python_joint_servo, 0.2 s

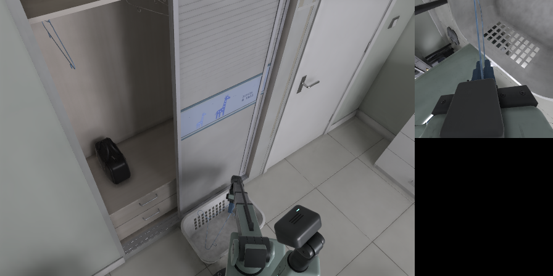R joints 82 55 145 145 8 -103 -68, 144 -481 404, 3 75 -66, -26 -64 -73, 6. Camera 244 571 2418, 6 -64 -77, -99 -16 5
arm.servo_j([1.437, 0.964, 0.145, 0.145, 0.136, -1.798, -1.188])
arm.gripper.move(0.006)

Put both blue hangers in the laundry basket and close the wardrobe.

arm.servo_j([1.456, 0.911, 0.168, 0.168, 0.110, -1.792, -1.167])
arm.gripper.move(0.000)
